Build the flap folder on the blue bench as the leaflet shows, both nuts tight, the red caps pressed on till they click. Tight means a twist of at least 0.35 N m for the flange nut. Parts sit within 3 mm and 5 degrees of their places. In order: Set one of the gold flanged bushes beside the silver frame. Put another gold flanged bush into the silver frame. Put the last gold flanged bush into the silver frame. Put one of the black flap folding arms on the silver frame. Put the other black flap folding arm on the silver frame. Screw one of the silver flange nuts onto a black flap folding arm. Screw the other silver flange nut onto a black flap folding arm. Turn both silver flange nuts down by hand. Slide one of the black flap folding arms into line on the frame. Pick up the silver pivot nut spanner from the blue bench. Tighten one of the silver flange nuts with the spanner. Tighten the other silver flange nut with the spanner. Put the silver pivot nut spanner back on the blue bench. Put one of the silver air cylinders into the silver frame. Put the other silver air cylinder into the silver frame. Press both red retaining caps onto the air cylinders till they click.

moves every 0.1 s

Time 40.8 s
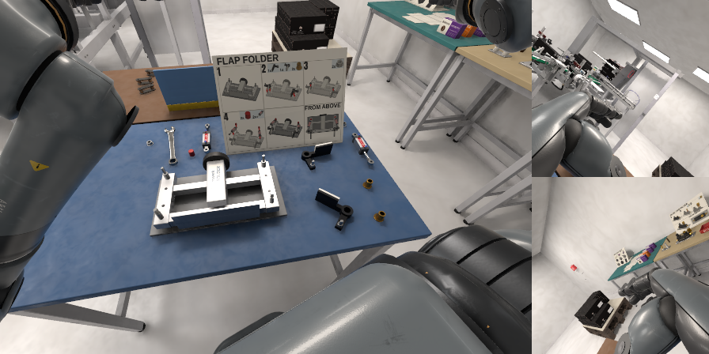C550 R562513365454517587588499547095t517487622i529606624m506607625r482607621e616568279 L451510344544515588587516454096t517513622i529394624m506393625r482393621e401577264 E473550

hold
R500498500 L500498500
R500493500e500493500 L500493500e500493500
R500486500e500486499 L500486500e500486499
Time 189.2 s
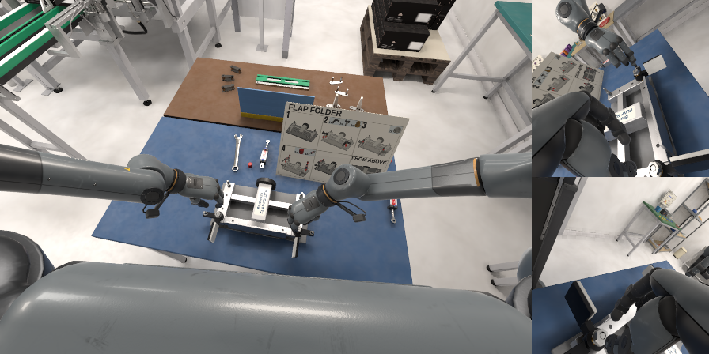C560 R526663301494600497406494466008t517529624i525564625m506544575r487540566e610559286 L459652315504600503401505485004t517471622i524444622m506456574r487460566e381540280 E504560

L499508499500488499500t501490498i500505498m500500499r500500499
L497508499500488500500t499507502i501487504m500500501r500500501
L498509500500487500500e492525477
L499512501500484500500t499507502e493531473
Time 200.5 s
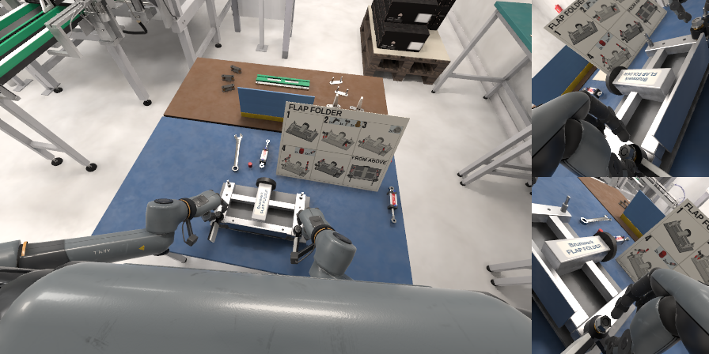C560 R530668301500600505485495599011t517527624i525566625m506544575r487540567e596604211 L458671315504600504434506425011t517473623i525434624m506456575r487460566e378576253 E504560

hold
hold
Le501505492
Le504513482
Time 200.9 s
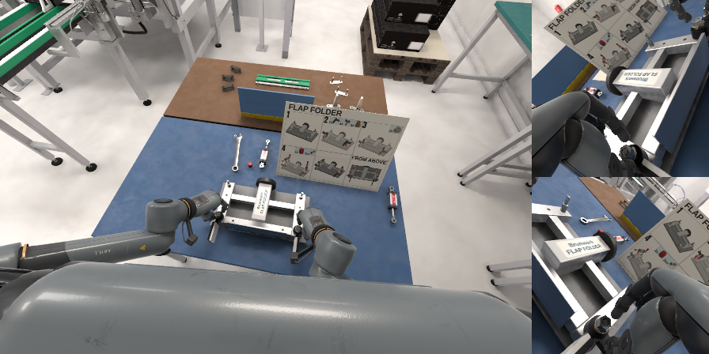C560 R530668301500600505485495599011t517527624i525566625m506544575r487540567e596604211 L458671315504600504434506425011t517473623i525434624m506456575r487460566e379577252 E504560

L501500500e506517476
Le507518475
Le509518474
Le512519472
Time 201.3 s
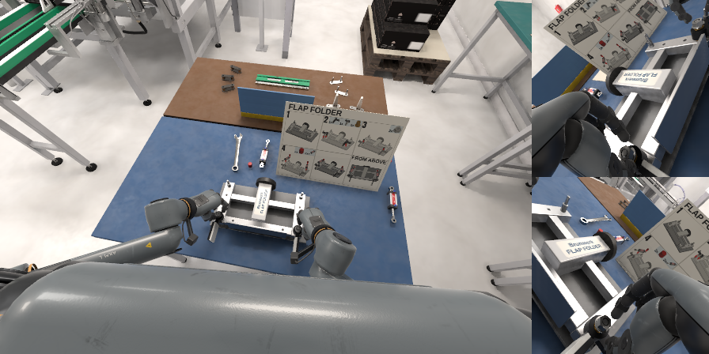C560 R530668301500600505485495599011t517527624i525566625m506544575r487540567e596604211 L458671315504600504434506425011t517473623i525434624m506456575r487460566e381584242 E504560

Le515521471
Le518522471
Le522523470
Le527524470
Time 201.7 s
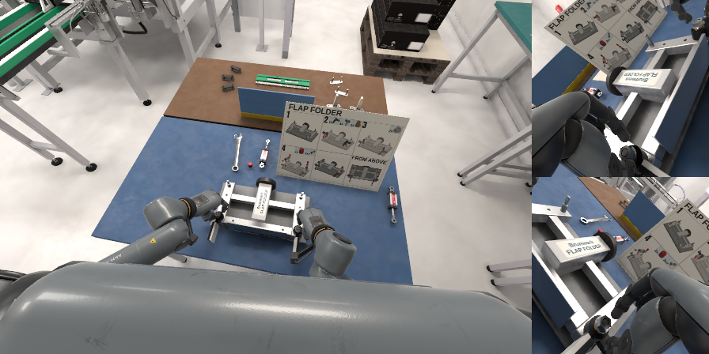C560 R530668301500600505485495599011t517527624i525566625m506544575r487540567e596604211 L458671315504600504434505425011t517473623i525434624m506456575r487460566e389593229 E504560

Le532525470
Le538524471
L500499501e538521476
Le523512487
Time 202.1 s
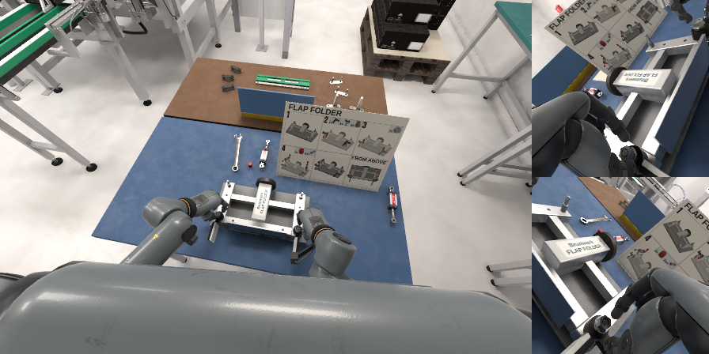C560 R530668301500600505485495599011t517527624i525566625m506544575r487540567e596604211 L458671315504600504434506425011t517473623i525434624m506456575r487460566e404603217 E504560

L500500500
hold
hold
R500500500500499500500
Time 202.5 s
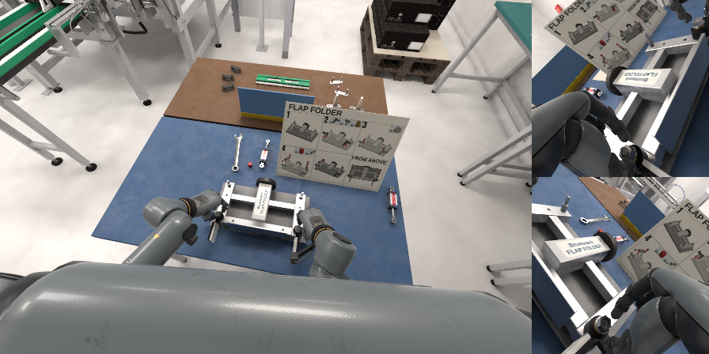C560 R530668301500600505485495599011t517527624i525566625m506544575r487540567e596604211 L458671315503600504434505425011t517473623i525434624m506456575r487460566e406604216 E504560

R500500500500493500500 L499500500
R499499501500485500500 L497501500
R498499502500475501500
R496499502500467501500
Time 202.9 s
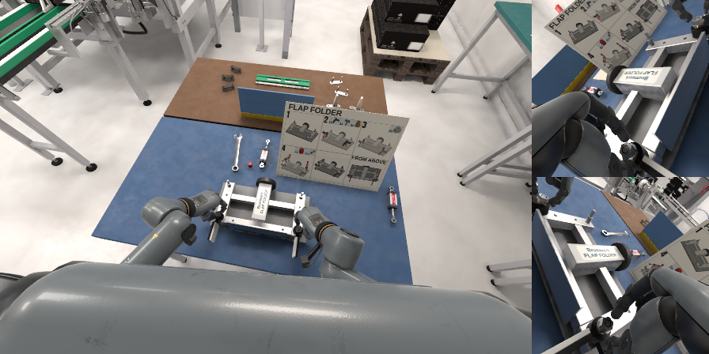C560 R529667301498600506457494590011t517527624i525566625m506544575r487540567e604600217 L457671315503600504434505425011t517473623i525434624m506456575r487460566e405604217 E504560

R496498502499463501500
R497498502499460501500
R498498502499458501500
R498499502499459501500e518458568
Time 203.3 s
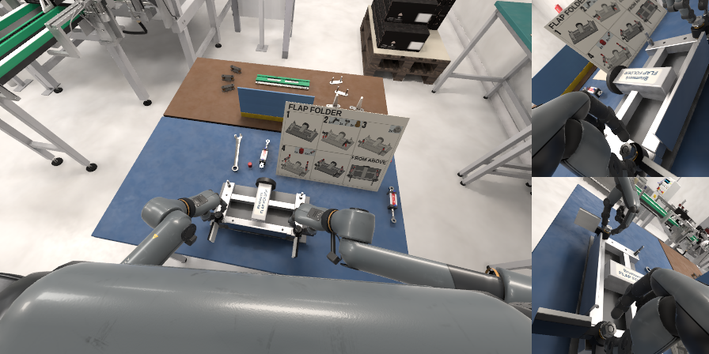C560 R527667301495600504414494550011t517527624i525566625m506544575r487540567e618585242 L457671315503600504434505425011t517473623i525434624m506456575r487460566e405604216 E504560

R499499503499463501500e507464559
R498499501499466501500
R498499500499468500500e492462562
R501500501499469499500e486469554
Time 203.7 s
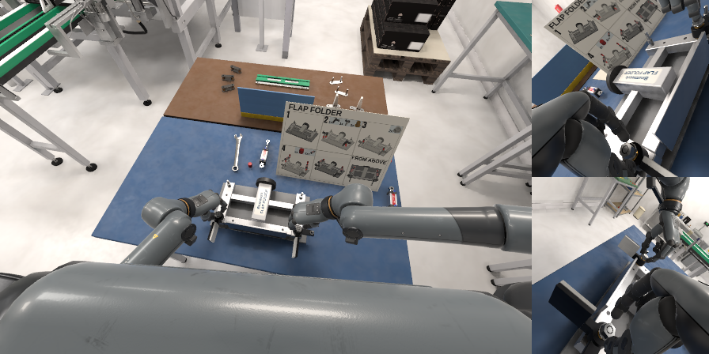C560 R526667302494600502401494508011t517527624i525566625m506544575r487540567e618570267 L457671315503600504434505425011t517473623i525434624m506456575r487460566e405604216 E504560

R500500500499469500500e485484538
R499502499498468500500
R498504498498468500500
R498506498499473500500
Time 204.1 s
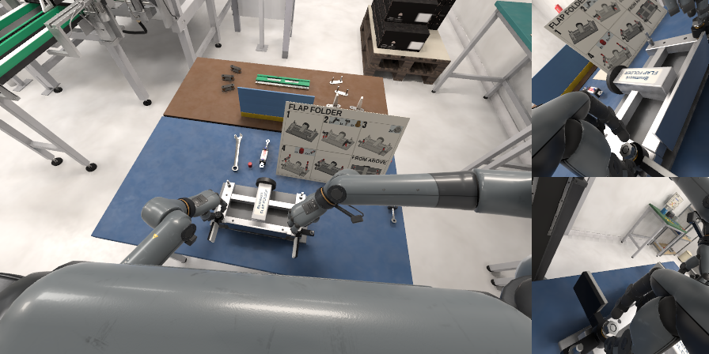C560 R527669301494600499409494458011t517527624i525566625m506544575r487540567e612567280 L457671315503600504434505425011t517473623i525434624m506456575r487460566e405604216 E504560

R498507499499479500500
R499505500499488500500
hold
R500501499
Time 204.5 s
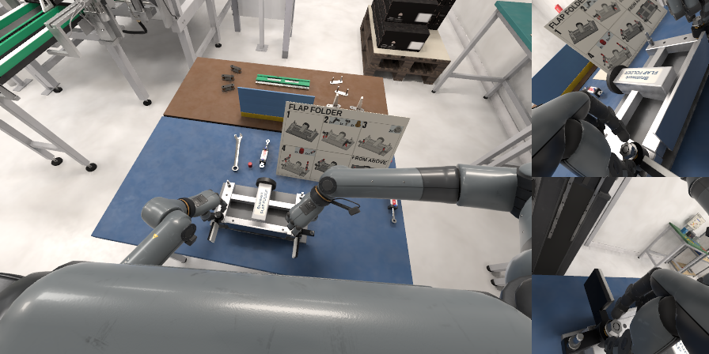C560 R527670301495600497417494445011t517527624i525566625m506544575r487540567e608570283 L457671315503600504434505425011t517473623i525434624m506456575r487460566e405604216 E504560

hold
hold
hold
L499500500
L498501501
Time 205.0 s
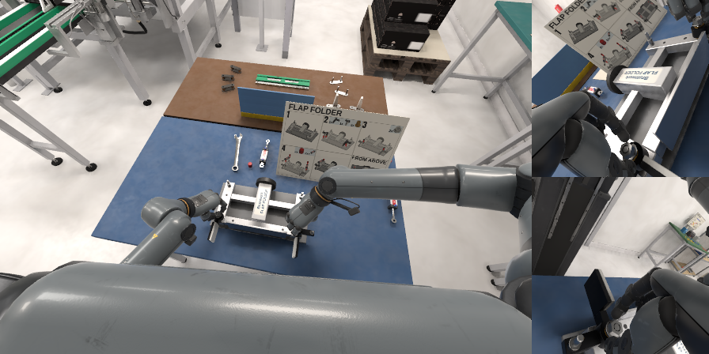C560 R526671301495600497417494445011t517527624i525566625m506544575r487540567e608570283 L457671315503600504434505425011t517473623i525434624m506456575r487460566e405604216 E504560

hold
L499500500
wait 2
R499500501 L501499500
R498500502501500500500 L502499499
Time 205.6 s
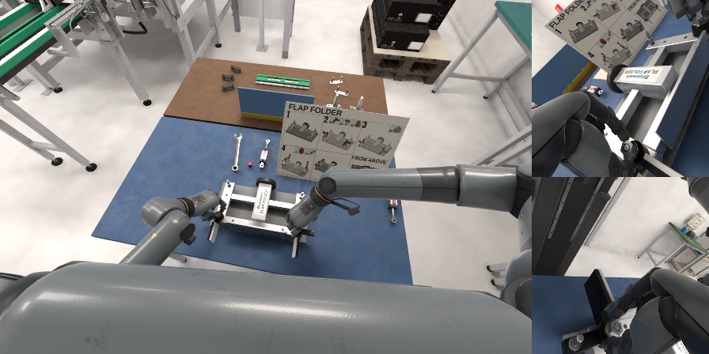C560 R526671301495600497417494445011t517527624i525566625m506544575r487540567e608570284 L457671315503600504434505425011t517473623i525434624m506456575r487460566e405603216 E504560

R498500502
hold
hold
Rt500503500i500496500 Lt500498500i500501500
Rt500505500i499494500 Lt500496500i499503500
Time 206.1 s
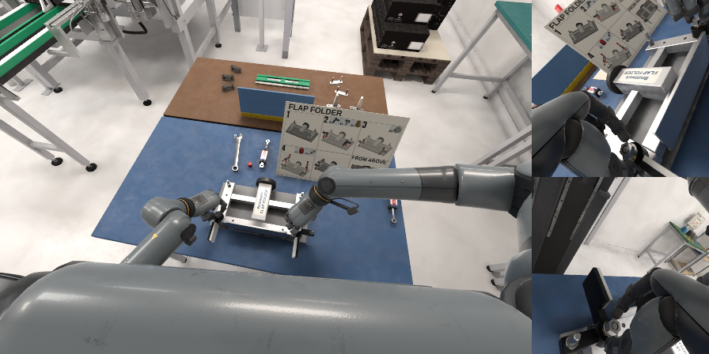C560 R526671302495600498417494445011t517527624i525565625m506544575r487540567e608570284 L457671315503600504434505425011t517473623i525434624m506456575r487460566e405604216 E504560

Rt500505500i499494500 Lt500496500
Rt500505500i500499500 Lt500496500i500504500
Rt500501500i500497499 Lt500496500i499504500
Rt501509497i499488496m500500498r500500499 Lt500496500i500499500
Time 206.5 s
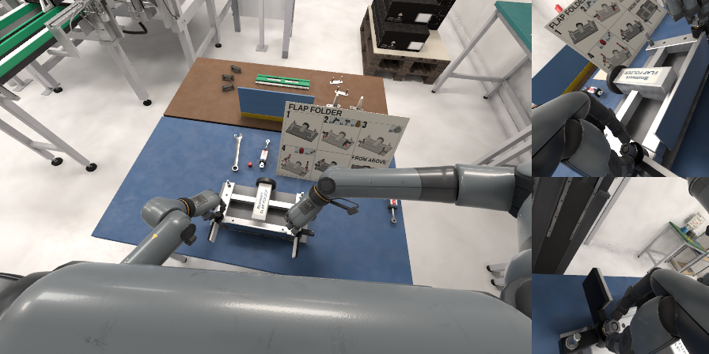C560 R526671302495600498417494445004t517532624i525562626m506544575r487540567e608570284 L457671315503600504434505425004t516468624i525438625m506456575r487460566e405604216 E504560

Rt502519493i498478491m500500497r500500497 Lt501496499i500505499
Rt503525490i498472487m500500497 Lt502486496i499514495m500500497r500500498
Rm500500497r500500497 Lt503478491i498523490r500500497
Rm500500497r500500497 Lt503477490i498524489m500500497r500500497
